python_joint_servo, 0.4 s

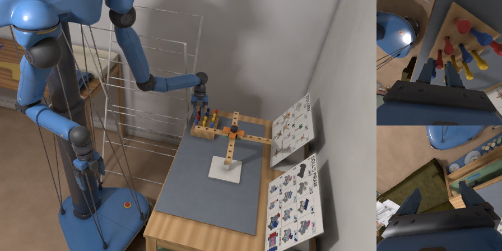R joints 8 -40 136 0 -88 0, 225 -236 973, 14 -2 -99, 14 99 0, 94. L joints 52 10 80 11 -94 -113, 361 503 892, 10 -18 -98, 88 48 1, 32. Torso joints 835. Base. Camera 927 -877 2004, -32 71 -63, 88 46 7
right.servo_j([0.137, -0.697, 2.375, -0.002, -1.540, 0.005])
right.gripper.move(0.094)
left.servo_j([0.905, 0.172, 1.399, 0.196, -1.648, -1.966])
left.gripper.move(0.032)
torso.move(0.835)
base.move(0.000, 0.000, 0.000)

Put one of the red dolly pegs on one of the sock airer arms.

left.servo_j([0.905, 0.172, 1.399, 0.196, -1.647, -1.966])
left.gripper.move(0.001)
